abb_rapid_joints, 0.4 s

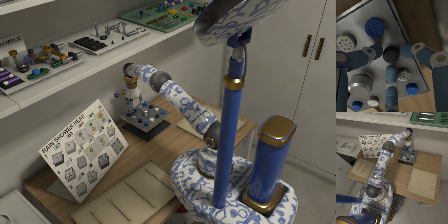R joints 2 64 -23 50 22 69 36, 679 -117 107, 1 0 -100, 56 -83 0, 28, tips 0 -22 146, 19 11 147, -19 11 146. Torso joints 578. Base. Camera -408 829 1118, 53 -61 -59, -76 -65 -2
MoveAbsJ [1.6,63.6,-22.6,49.8,21.7,69.5,36.4], vmax, fine, tool0;
g_MoveTo 27.9;
Set_thumb [0.0,-22.0,146.3];
Set_index [18.8,10.6,146.5];
Set_middle [-19.3,11.2,146.3];
Set_torso [577.7];
Set_base [0.0,0.0,0.0];

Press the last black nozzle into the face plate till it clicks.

MoveAbsJ [1.7,62.6,-22.7,49.0,21.3,71.2,36.5], vmax, fine, tool0;
g_MoveTo 22.7;
Set_thumb [0.0,-19.0,146.3];
Set_index [16.9,10.2,146.5];
Set_middle [-15.9,9.6,146.3];
